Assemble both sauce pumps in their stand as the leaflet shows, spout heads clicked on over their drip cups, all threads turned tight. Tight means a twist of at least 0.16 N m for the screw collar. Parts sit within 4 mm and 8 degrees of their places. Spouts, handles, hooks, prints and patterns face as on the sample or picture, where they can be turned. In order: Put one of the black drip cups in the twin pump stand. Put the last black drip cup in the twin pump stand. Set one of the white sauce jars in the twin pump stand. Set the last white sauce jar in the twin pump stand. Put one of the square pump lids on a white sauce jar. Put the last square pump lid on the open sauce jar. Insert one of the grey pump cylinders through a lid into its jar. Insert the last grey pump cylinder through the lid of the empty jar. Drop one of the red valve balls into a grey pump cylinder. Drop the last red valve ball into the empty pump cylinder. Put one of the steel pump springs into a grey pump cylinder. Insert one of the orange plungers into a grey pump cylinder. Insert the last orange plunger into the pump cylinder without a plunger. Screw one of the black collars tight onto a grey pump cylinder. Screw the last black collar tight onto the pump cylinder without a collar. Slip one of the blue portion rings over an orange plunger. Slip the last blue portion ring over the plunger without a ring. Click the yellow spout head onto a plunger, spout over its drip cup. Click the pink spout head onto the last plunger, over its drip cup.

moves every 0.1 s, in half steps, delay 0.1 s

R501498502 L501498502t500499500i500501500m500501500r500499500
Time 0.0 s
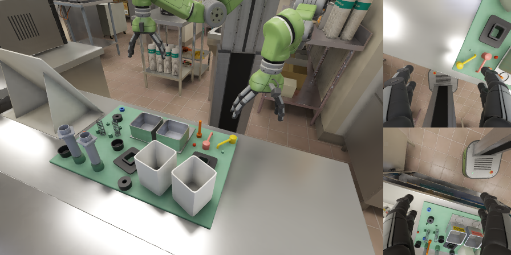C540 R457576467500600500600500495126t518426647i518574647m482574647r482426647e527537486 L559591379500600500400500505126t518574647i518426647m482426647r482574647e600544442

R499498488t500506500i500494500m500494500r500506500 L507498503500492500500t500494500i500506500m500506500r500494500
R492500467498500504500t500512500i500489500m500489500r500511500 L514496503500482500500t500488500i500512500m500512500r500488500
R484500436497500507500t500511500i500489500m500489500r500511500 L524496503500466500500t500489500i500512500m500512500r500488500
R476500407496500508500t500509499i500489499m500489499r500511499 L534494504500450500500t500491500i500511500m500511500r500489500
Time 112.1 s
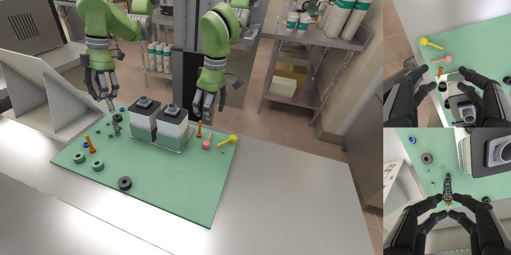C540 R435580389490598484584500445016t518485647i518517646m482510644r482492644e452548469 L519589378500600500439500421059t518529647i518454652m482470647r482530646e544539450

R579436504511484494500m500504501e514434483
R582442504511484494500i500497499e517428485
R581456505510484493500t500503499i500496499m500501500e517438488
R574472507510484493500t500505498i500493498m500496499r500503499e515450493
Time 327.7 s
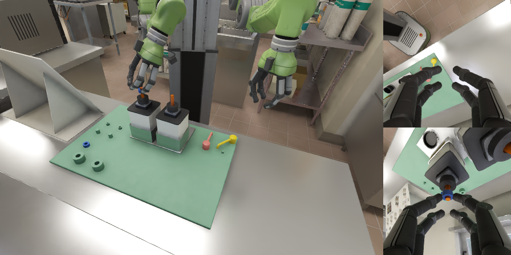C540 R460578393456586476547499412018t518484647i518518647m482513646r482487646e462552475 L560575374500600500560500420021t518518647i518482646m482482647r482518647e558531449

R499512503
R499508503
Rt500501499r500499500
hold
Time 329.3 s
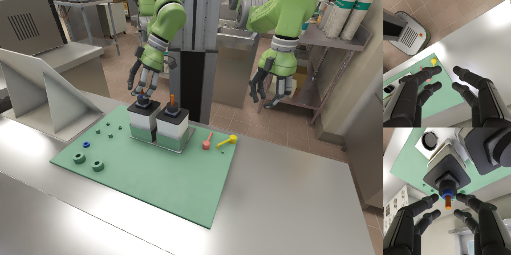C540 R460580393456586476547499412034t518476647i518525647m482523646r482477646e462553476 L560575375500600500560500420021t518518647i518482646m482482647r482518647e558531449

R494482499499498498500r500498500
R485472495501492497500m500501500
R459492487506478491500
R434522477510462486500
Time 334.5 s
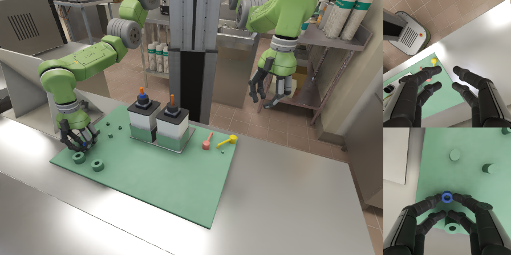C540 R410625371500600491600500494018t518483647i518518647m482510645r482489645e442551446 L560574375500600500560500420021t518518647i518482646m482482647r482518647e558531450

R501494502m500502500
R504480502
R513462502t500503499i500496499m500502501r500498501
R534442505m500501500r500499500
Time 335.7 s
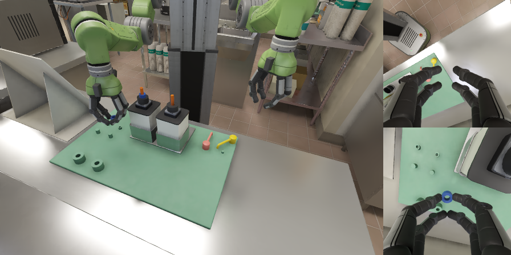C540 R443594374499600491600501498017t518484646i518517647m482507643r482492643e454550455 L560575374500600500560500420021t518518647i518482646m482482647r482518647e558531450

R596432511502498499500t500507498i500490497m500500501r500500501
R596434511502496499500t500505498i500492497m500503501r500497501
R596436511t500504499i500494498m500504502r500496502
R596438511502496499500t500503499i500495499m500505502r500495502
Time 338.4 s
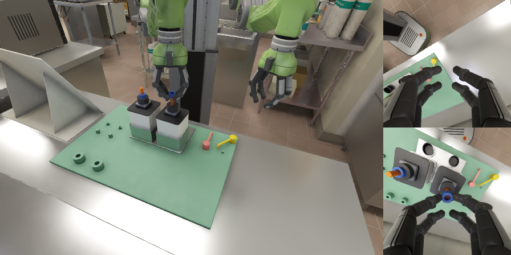C540 R489576379501600492600499503018t518484646i518518647m482511645r482488645e468542453 L560575374500600500560500420021t518518647i518482646m482482647r482518647e558531450

R499530503
R499528503
R499518503
R499512503
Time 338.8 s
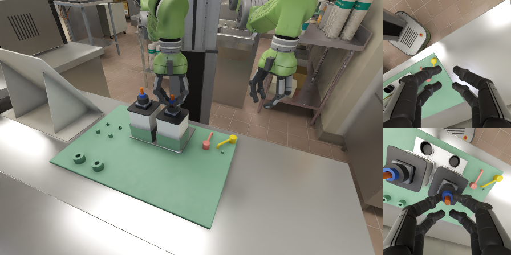C540 R489581379501600492600499503018t518484646i518518647m482511645r482488645e468545454 L560574374500600500560500420021t518518647i518482646m482482647r482518647e558531450

R499508503
hold
hold
Rt500503499i500495498
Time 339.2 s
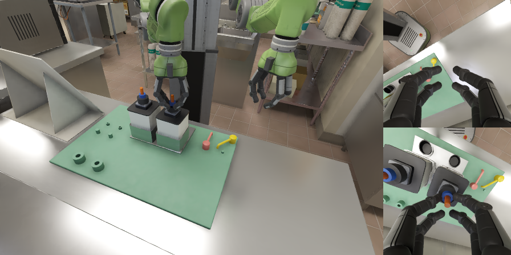C540 R489583379501600492600499503018t518484646i518518647m482511645r482488645e468545454 L560574375500600500560500420021t518518647i518482646m482482647r482518647e558531450

Rt500501500i500498500
Rt500499500i500501500m500501500r500499500
Rt500499500m500502500r500498500
R499498503t500498500i500502500m500503500r500497500
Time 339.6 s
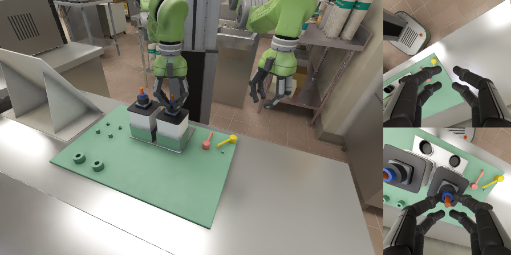C540 R489582379501600492600499503020t518483647i518519647m482511645r482487645e468545454 L560575374500600500560500420021t518518647i518482646m482482647r482518647e558531450

Rt500498500i500503500m500503500r500497500
Rt500494500i500506500m500508501r500494501
Rm500509501r500492501
Rt500496500i500503500m500509501r500492502
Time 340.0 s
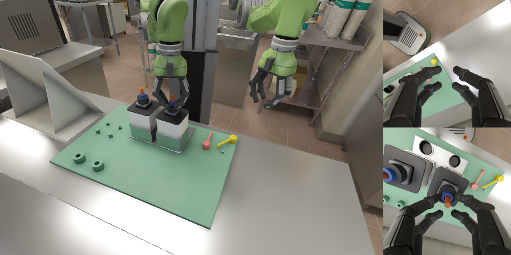C540 R489582379501600492600499503030t518477647i518524647m482519646r482481645e468545454 L560575374500600500560500420021t518518647i518482646m482482647r482518647e558531450

Rt500498500
L499500503t500501500i500499501m500499500r500501500
R498486501 L495510503t500507500i500494501m500494500r500507500
R498470501r500499500 L488524507500502500500t500509500i500491501m500491500r500509500
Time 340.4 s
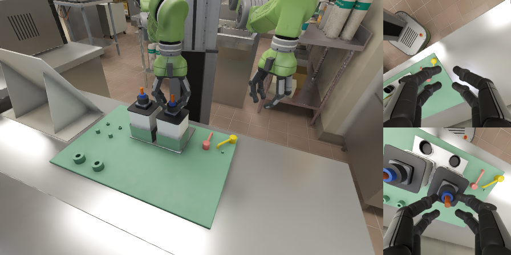C540 R489582379501600492600499503033t518476647i518525647m482524646r482476647e468545454 L560575375500600500560500420024t518520647i518480647m482480647r482520647e558531450

R491446501 L477544512i500492500r500508500
R478428502497500499500 L468564517500504500500
R452432502496500500500 L462576519500506500500
R424450502496500500500 L460582520
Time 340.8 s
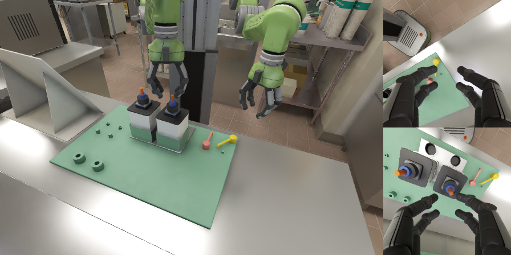C540 R484569379501599490600499503033t518476647i518525647m482524646r482476647e466538454 L554588377500600501558500418038t518527647i518473647m482473647r482527647e556538453

R405466502494500499500 L459584521498504501500
R398472499493500500500 L459584521498506501500
R398474499494500501500 L464580518
R401474500494500501500 L472576515498504501500
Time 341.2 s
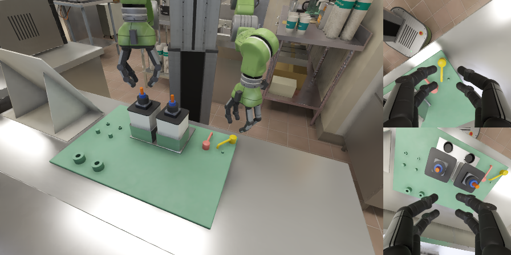C540 R463562378502599485600499504033t518476647i518525647m482524646r482476647e460536456 L546606381500600501555500416039t518527647i518472647m482473647r482527647e555546457

R401474500492500502500 L480560510
R401474500492502502500 L488540507
R402474501494502501500e473468505 L496520505e499508503
R402472501494500501500 L499506503
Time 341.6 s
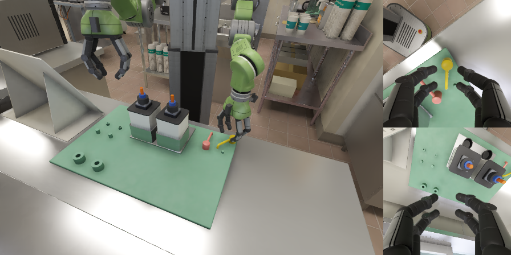C540 R445558378501598481600499503033t518476647i518525647m482524646r482476647e455534457 L543616382500600500554500416039t518527647i518472647m482473647r482527647e554549459

R402474501491500501500
R401476500491500501500
R406474499494500501500
R416476500494500501500
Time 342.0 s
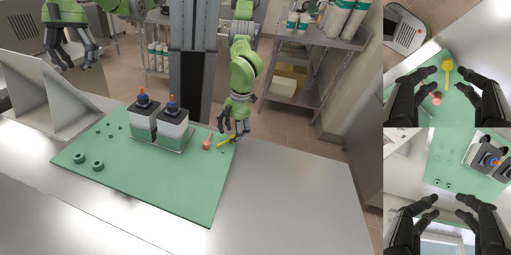C540 R421552377502597475600499504033t518476647i518525647m482524646r482476647e447528455 L542616382500600500554500416039t518527647i518472647m482473647r482527647e554550459

R436482499
R459488502497502502500
R479492504
R493494504498500501500
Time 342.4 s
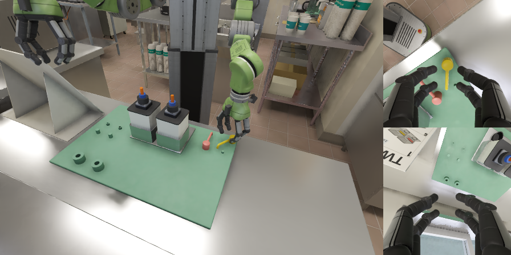C540 R411549377501596473600500503033t518476647i518525647m482524646r482476647e442527453 L542616382500600500554500416039t518527647i518472647m482473647r482527647e554550459

hold
hold
hold
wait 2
R504498502
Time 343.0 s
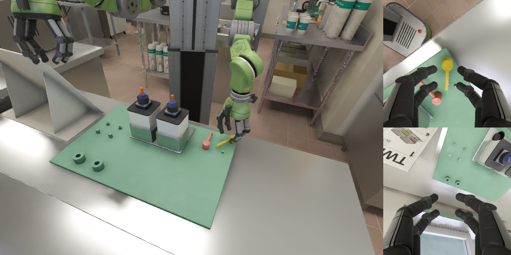C540 R411549377501596472600500503033t518476647i518525647m482524646r482476647e442527453 L542616382500600500554500416039t518527647i518472647m482473647r482527647e554550459

hold
hold
L501516502499502498500
L501532502
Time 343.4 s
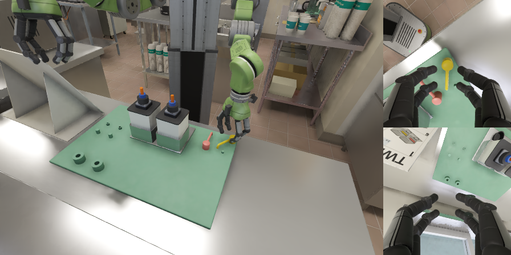C540 R411549377501596472600500503033t518476647i518525647m482524646r482476647e442527453 L542617382500600500553500415039t518527647i518472647m482473647r482528647e554550459

L501534502
L501524502
L502512503
L502504503
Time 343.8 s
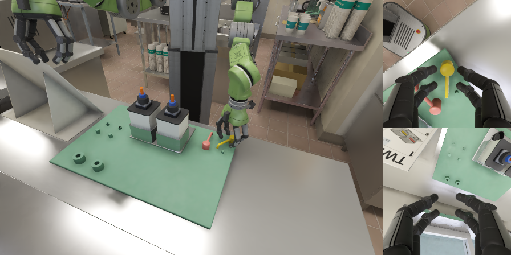C540 R411549377501596472600500503033t518476647i518525647m482524646r482476647e442527453 L542623382500600500553500415039t518527647i518472647m482473647r482527647e554551458

hold
hold
L501502502t500496500i500503500m500503500r500497500
L501504502t500491500i500509500m500509500r500491500
L501504502t500487500i500512500m500512500r500488500
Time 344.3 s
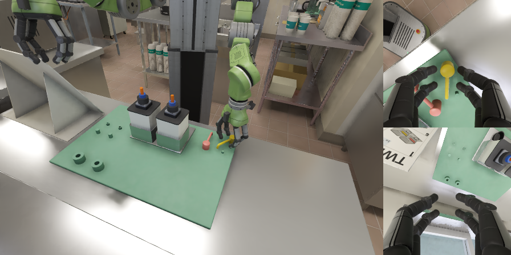C540 R411549377501596472600500503033t518476647i518525647m482524646r482476647e442527453 L543624382500600500553499415036t518525647i518474647m482474647r482526647e554552459

Lt500487500i500513500m500512500r500488500
Lt500497499i500504499m500503499r500497499
Lt500493496i500513495m500508496r500492496
Lt500487493i500522490m500515492r500485492
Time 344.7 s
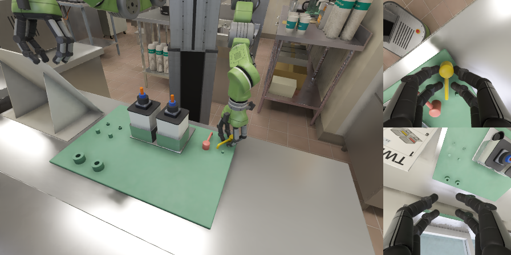C540 R411549377501596472600500503033t518476647i518525647m482524646r482476647e442527453 L543624382500600499553499415023t518518648i518479648m482485646r482515646e554552459

Lt500484492i500524489m500517491r500483491
Lm500512495r500488495
Lm500510495
Lm500510496r500490496
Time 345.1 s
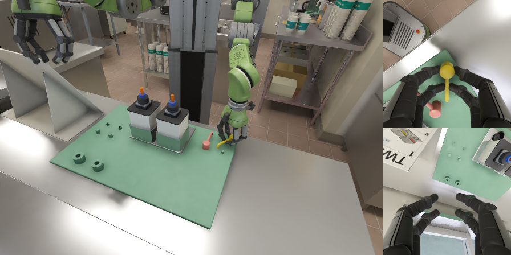C540 R411549377501596472600500503033t518476647i518525647m482524646r482476647e442527453 L543624382500600500553499415021t518518646i518481646m482490643r482510643e554552459

L501498502i500522490
L501496502
L501480502
L499460503500502500500
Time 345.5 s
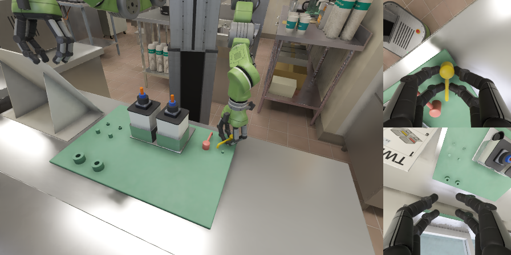C540 R411549377501596472600500503033t518476647i518525647m482524646r482476647e442527453 L543623382500600499553499415021t518518646i518481646m482490643r482510643e554551459

L486434504500512500500
L474414507500526500500
R501498502 L453408512502544499500
L438410514502558499500
